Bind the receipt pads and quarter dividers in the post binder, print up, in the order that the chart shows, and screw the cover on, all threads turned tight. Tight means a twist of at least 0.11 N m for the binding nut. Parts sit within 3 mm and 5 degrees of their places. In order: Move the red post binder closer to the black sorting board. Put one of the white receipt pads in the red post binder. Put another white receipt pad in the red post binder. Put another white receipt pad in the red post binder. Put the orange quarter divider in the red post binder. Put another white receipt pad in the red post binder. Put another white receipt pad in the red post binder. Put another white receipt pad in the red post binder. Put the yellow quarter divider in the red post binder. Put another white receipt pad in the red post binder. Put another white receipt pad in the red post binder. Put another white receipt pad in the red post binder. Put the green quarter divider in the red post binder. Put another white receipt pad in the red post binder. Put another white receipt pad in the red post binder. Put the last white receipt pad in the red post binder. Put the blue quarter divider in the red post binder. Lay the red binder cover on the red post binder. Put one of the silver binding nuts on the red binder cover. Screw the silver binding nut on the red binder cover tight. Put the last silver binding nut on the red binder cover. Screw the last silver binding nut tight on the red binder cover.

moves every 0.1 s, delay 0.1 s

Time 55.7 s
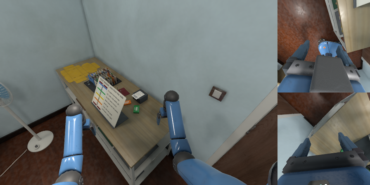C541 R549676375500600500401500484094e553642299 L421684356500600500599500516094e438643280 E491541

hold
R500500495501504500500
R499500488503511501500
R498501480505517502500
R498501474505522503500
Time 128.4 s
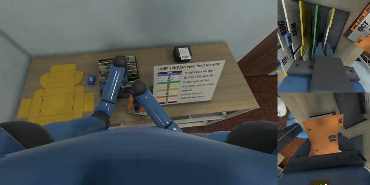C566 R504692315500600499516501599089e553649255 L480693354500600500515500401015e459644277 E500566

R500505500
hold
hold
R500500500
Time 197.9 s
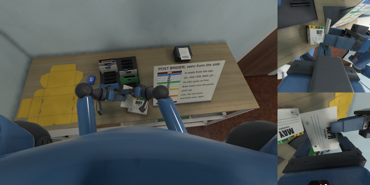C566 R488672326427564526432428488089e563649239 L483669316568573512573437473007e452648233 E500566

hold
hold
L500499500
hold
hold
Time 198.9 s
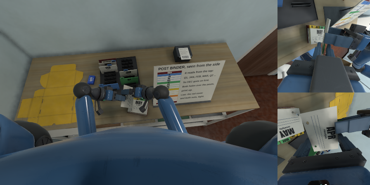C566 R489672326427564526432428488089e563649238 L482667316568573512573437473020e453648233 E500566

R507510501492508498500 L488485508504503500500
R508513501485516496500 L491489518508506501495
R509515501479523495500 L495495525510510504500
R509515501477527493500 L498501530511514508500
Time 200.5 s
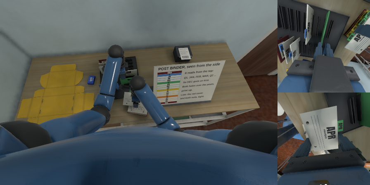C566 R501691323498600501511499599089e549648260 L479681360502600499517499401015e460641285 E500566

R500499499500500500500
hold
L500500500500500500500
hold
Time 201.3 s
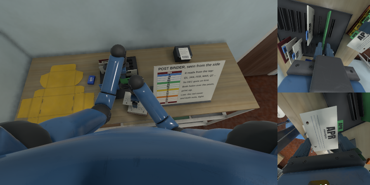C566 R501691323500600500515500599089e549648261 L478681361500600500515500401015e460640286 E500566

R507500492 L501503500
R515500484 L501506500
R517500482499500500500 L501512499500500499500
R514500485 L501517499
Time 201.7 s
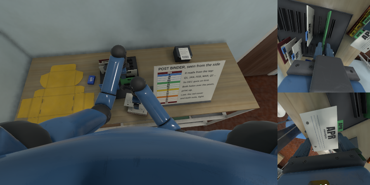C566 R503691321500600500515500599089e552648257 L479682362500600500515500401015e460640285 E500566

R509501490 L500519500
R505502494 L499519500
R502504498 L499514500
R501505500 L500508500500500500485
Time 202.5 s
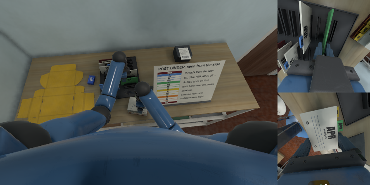C566 R508694315500600499515501599089e555649252 L479693361500600500515500401014e460641284 E500566

hold
hold
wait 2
R500508500
R500516500
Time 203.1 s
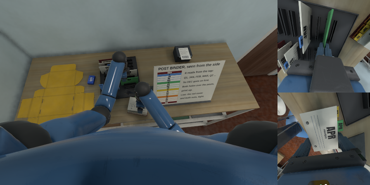C566 R508694315500600499515501599089e556649252 L479693361500600500515500401007e460641284 E500566

R500516500
R500511500500500500510
R500506499
hold
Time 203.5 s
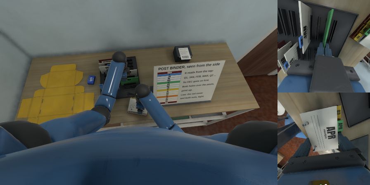C566 R508700315500600499515501599089e556649252 L479693361500600500515500401007e460641284 E500566

hold
R500498500 L500499500
R500495500 L500495500
R500490500500499501500 L500489500
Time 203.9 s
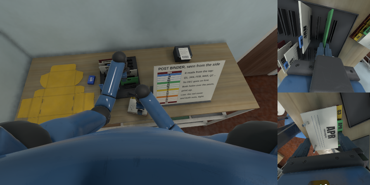C566 R508701315500600499515501599094e556649252 L479693361500600500515500401007e460641284 E500566

R498486497500496505500 L500482500
R497484494500493509500 L500475500
R497483493500488513500 L500466500
R496482494502483516500 L501461499501499500500
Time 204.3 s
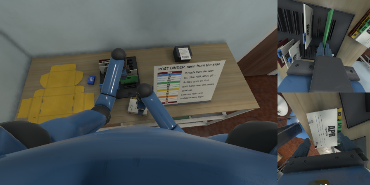C566 R508695314493600498509502600094e558649250 L479686361500600500515500401007e460641285 E500566

R495481495506479518500 L503467493503493495500
R494481497511476519500 L504478485505487490500
R494480499516475519500 L504487476504483487500
R493479501519474519500 L504491469501480485500
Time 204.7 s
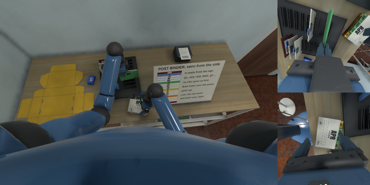C566 R505687311467594501479492597094e561649242 L480672358507600505525503403007e458642282 E500566

R493478503522474517500 L504495464497478483500
R493478504525476516500 L504498462494477482500
R492479505527477516500 L504500460492476481500
R491479505529478514500 L503500459491476481500
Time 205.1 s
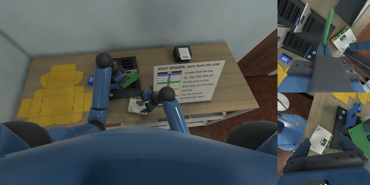C566 R503678313444582510454458578094e564648233 L481669345526596509551494414007e454647266 E500566

R491479505530480511500 L502501459490477482500
R490481506530481507500 L501501460488478482500
R488487507529482502500 L501502464488479482500
R487493508527485497500 L501502468488481484500
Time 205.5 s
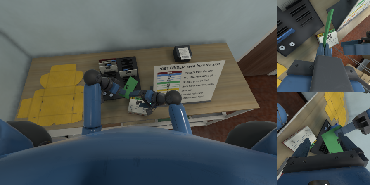C566 R499669315424562520446423534094e564646227 L483669327549587510572466440007e451649245 E500566

R486501509521488491500 L500502472489484486500
R485508509515492487500 L500501478491487489500
R488509507508496491500 L500501488494493494500
R492507504
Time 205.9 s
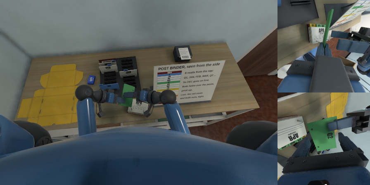C566 R492668319426561526435425490094e565647231 L483670313566574512574439471007e453647229 E500566

R496504502
hold
hold
hold
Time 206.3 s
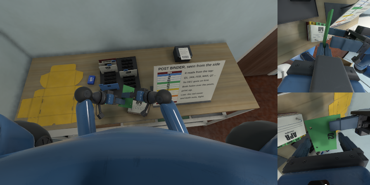C566 R490670320427563527433427488094e566648233 L483670312567573512573437474007e453647228 E500566

hold
R498502501
R496505503499500499500
R494507503
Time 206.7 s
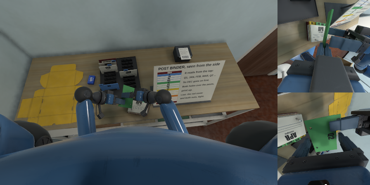C566 R489671321427563526433427488094e565648233 L483670312567573512573437474007e453647228 E500566

R492507503500499500460
R495504502500499500460
R498500500500500500460
R500500499
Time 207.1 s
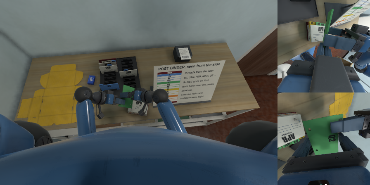C566 R487673321427564525432427488090e565648235 L483670312567573512573437474007e453647228 E500566

R500500499500500500490
R500500500500500500490
R500500500500500500490 L500499500500500500513
hold
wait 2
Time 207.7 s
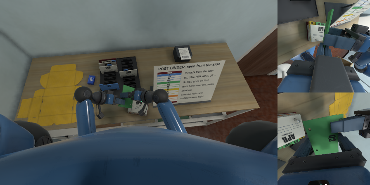C566 R487673321427563526432427488089e565648235 L483670312567573511573437474009e453647228 E500566

hold
R501501500 L497496499
R503503501 L492492499
R505504501 L488487498
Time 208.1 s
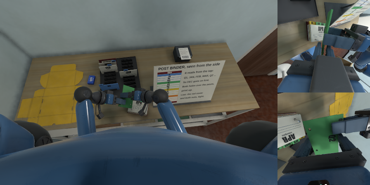C566 R487674321427564526432427488089e565648235 L482669311567573511573437474020e454647228 E500566

R506506501499501500500 L486485500501500500500
R507509502492507499500 L485489516503502502500
R508511503485514497500 L485495534505505505495
R508513504479520494500 L485501549507509509500
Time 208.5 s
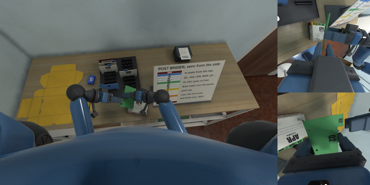C566 R490677322429565526432427495089e565648235 L476664314566574513574439471020e454648234 E500566

R508515503476524492500 L485507557508513513500
R509515503476527491500 L486511562509518516500
R510514503477529490500 L486513564509522518500
R510512502478530489500 L486515564508526518500
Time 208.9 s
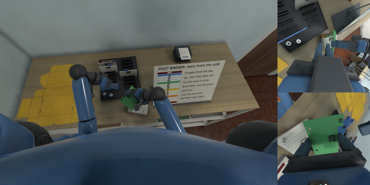C566 R494683323446581523431441543089e563649240 L470666338555583510575457450015e449648259 E500566

R509510500479530488500 L486517563507528519500
R508509500481531488500 L485517564506529519500
R508508500483532487500 L484517564506529519500
R507507499485533487500 L484516561505527519500
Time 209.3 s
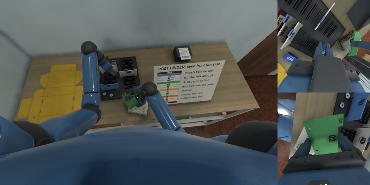C566 R498688324470594515454472585089e558649250 L463674366532595500555481419015e449639289 E500566

R506505499486534487500 L485514558505525518500
R504504498489533488500 L487511550505522515500
R502502497492530490500 L489509540504517512500
R501500498495518494500 L493505523503510507500
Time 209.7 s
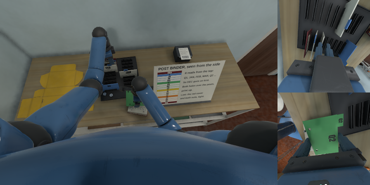C566 R500691323494600503500497600089e551648259 L457680391507600498523497403015e452623312 E500566

R501500499498506498500
R500500499 L500501499501500501500
hold
L500500500
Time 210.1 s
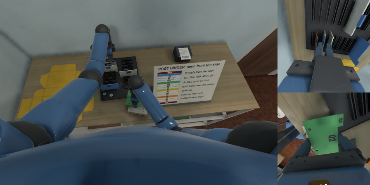C566 R501691323500600499516501599089e549648261 L455681397501600500514500401015e453617317 E500566

hold
hold
hold
R504499492 L500502500
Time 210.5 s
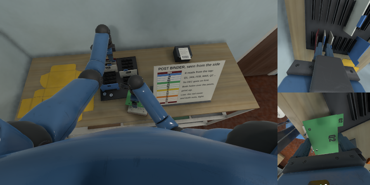C566 R500691323500600499516501599089e548648261 L455681397500600500514500401015e453617317 E500566

R507499485 L500506500
R507500484 L501512500
R506500486 L501517500
R505501491 L500520500
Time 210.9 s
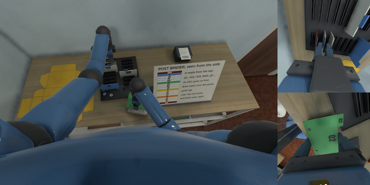C566 R503691318500600500516500599089e551648257 L455684397500600500515500401015e453616318 E500566

R503503495 L499519500
R501504498 L499514500
R500505499 L500508500500499500485
R500505500
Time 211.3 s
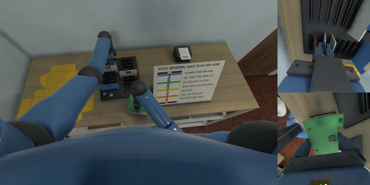C566 R504692316500600499516501599089e553649255 L455692397500600500515500401015e453614320 E500566

R500505500
hold
L500500500
hold
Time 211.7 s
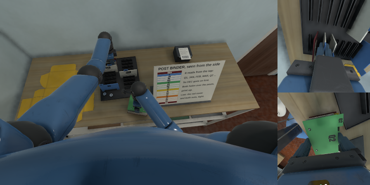C566 R504694316500600499516501599089e553649255 L455693397500600500515500401007e453613320 E500566

R500500500
hold
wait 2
R500506500
R500513500
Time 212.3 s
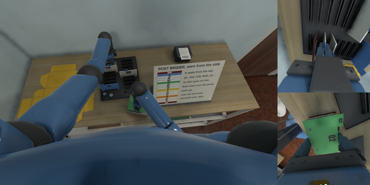C566 R504694316500600500516500599089e553649255 L455693397500600500515500401007e453613320 E500566

R500514500
R500511500501500499510
R500505500
hold
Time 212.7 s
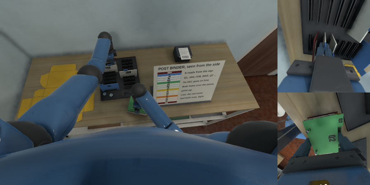C566 R504699316500600500516500599089e554649254 L455693397500600500515500401007e453613320 E500566

hold
hold
hold
R500499500 L500499500
R500495500 L500495500
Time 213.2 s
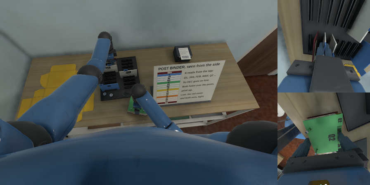C566 R504700316500600500516500599094e554649254 L455693397500600500515500401007e453613320 E500566

R499490500500499501500 L500489500
R498487500501494504500 L500482499
R497486499503488507500 L500474499
R495486499504483510500 L500466499
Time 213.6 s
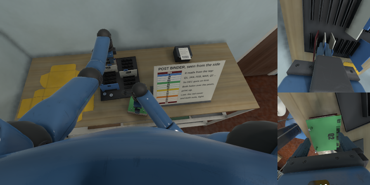C566 R504695316496600501509499600094e554649253 L455687397500600500515500401007e453615318 E500566

R493486500505480512500 L501461499501501501500
R493486501507480513500 L501462495505501503500
R494488500508481512500 L502467489509500506500
R494488500509480512500 L505470481511494505500
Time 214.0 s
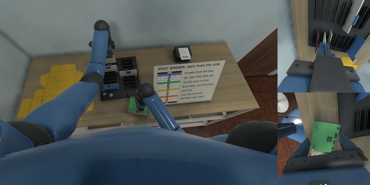C566 R501689316477597506481490598094e558649249 L455671396497600506515506401007e453620314 E500566

R493486500511477512500 L511470471512483500500
R493485501514474512500 L516473461511474493500
R493484501517472511500 L521479451506470485500
R494484501519472509500 L525487444501469479500
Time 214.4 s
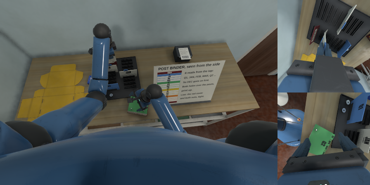C566 R498683316457590511451466581094e561649243 L461658382497598522543521412007e455633299 E500566

R494484502521472508500 L527495442499470475500
R494484503523472508500 L527502441496472473500
R494484503524474507500 L526509440489476472500
R494485502524477505500 L525514442485480471500
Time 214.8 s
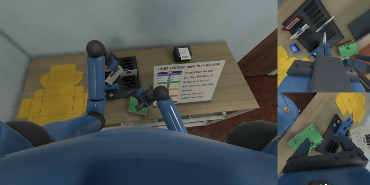C566 R495677317442580516432442545094e564648238 L471656359520595524577500436007e453644278 E500566

R494486503523480504500 L524516447484483470500
R495487503521484504500 L522515453485485471500
R495489504518490505500 L518513462487488474500
R494494505513495504500 L513510473491491480500
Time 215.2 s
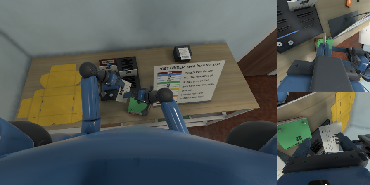C566 R493670319430567524430428496094e565648234 L483663334558581513579449466007e451649256 E500566

R494501504506498502500 L506505487495495490500
R494504502
hold
R499501501500500500500
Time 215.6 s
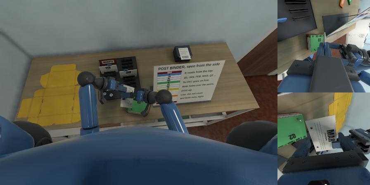C566 R490670320427563527433427488094e566648233 L485665329567573512573437474007e451649247 E500566

L500500499
hold
hold
hold
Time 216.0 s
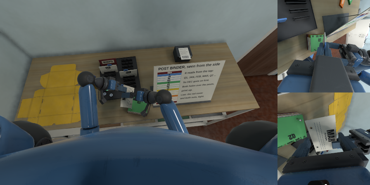C566 R490670320427563527433427488094e566648233 L485665329567573512573437474007e451649246 E500566

hold
R498502502
R495504503
R492506503
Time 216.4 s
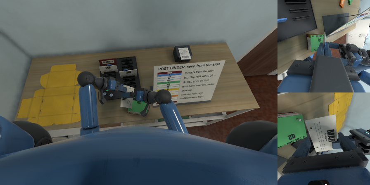C566 R489671321427563527433427488094e565648233 L485665329567573512573437474007e451649246 E500566

R492506502500500500460
R495504501500500500460
R498501501500500500460
R500500500
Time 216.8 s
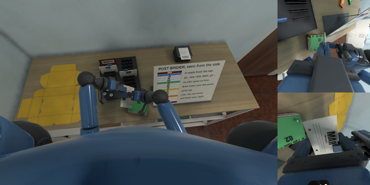C566 R487673321427563527433427488093e565648235 L485665329567573512573437474007e451649246 E500566

R500499500500500500460
R500499500500500500490
R500499500500500500490 L500500500500500500513
R500500500500500500490
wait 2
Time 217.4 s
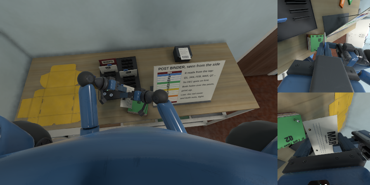C566 R487673321427563527433427488089e565648235 L485665329567573512573437474007e451649247 E500566

hold
hold
L500499500
R501501500 L497496499
R503502500 L493492498
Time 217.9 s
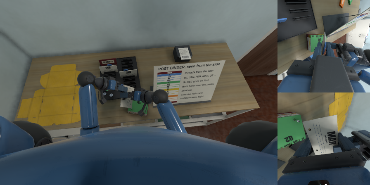C566 R487673322427563527433427488089e565648235 L485665329567573512573437474020e451649247 E500566

R505504501 L488487498
R506506501499501500500 L485485500501501501500
R507509502492508499500 L484491510504505504500
R508512503483516497500 L484500522507510509495
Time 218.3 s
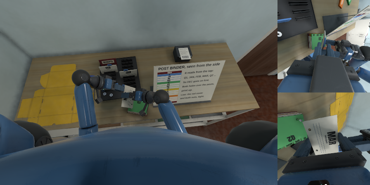C566 R489675322427563527433427489089e565648234 L480660328567573512573438473020e451649249 E500566

R509514504477522495500 L483508532509514513500
R509515504475526494500 L483513539510518515500
R510514503476528492500 L482516543510521517500
R510513503477529490500 L481517546510522518500
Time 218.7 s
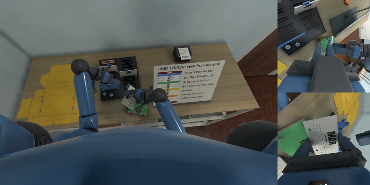C566 R492681323440576526432435533089e564648238 L473663341556583510575455451015e449648264 E500566

R509512502478530490500 L481518547508523519500
R509511501479531489500 L480520548507525519500
R509510500480531488500 L480520548506525519500
R508508500482532488500 L479519547505525518500
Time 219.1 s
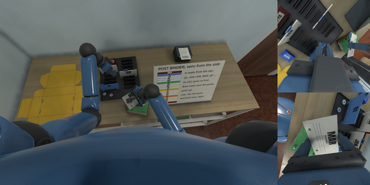C566 R497687324464591519450464579089e560649247 L464671362534594504559482422015e449642284 E500566

R506507499484533487500 L480517545503524517500
R505506498486533487500 L482515542502523516500
R504504498489530488500 L484512535502520513500
R503502498491526490500 L487509527501516510500
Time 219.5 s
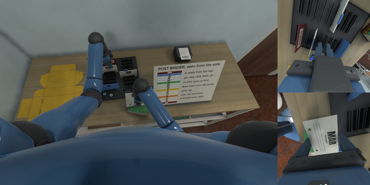C566 R500690324489599507492492599089e552649257 L455679382510600499529497404015e450631303 E500566

R502501498495515494500 L493505515501509506500
R501500499
R500499499500501500500 L500499500501500501500
hold
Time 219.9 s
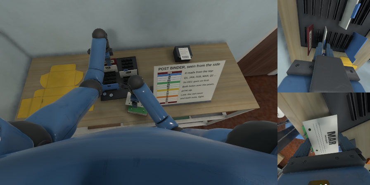C566 R501691323500600500516500599089e549648261 L452682389500600499514499401015e451625309 E500566

hold
L500501500
hold
hold
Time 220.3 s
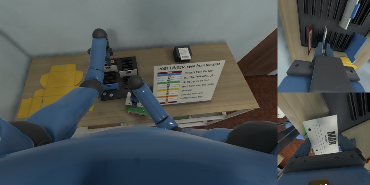C566 R500691323500600500516500599089e548648261 L452681389500600500514500401015e451625310 E500566

R503500492 L500502499
R507500485 L500506498501499500500
R508499484500499501500 L500512498
R506499486 L500517499
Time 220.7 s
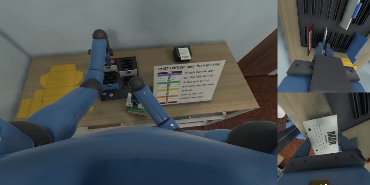C566 R502691320500600500516500599089e551648258 L452683389500600500515500401015e451626309 E500566

R504502490499500500500 L500519500
R502504495 L500519500
R501505498 L500514500
R500505500 L500508500500500500485
